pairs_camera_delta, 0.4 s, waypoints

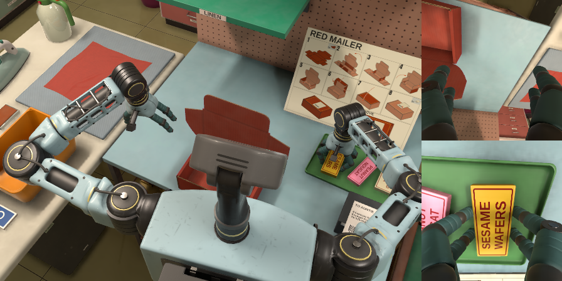R 402 65 1413, 3 61 79, -89 -35 30, 48, tips 19 -30 130, 19 34 131, -19 33 131, -19 -31 131. L -177 -62 1266, 10 39 92, -96 -20 19, 112, tips 19 66 131, 19 -67 131, -19 -66 131, -19 66 131. Base. Camera 2011, -3 -61 -79

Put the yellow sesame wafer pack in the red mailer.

R: position x=-3 y=-20 z=-33 grip=-15 thumb thumb_x=+0 thumb_y=+10 thumb_z=-2 index index_x=+0 index_y=-16 index_z=-3 middle middle_x=+0 middle_y=-16 middle_z=-3 ring ring_x=+0 ring_y=+16 ring_z=-3 | L: position x=+0 y=+0 z=+0 rotation rx=+0.1 ry=+0.0 rz=+0.0 thumb thumb_x=+0 thumb_y=+0 thumb_z=+0 index index_x=+0 index_y=+1 index_z=+0 middle middle_x=+0 middle_y=+0 middle_z=+0 ring ring_x=+0 ring_y=-1 ring_z=+0 | base forward=+0 left=+0 turn_left=+0.0
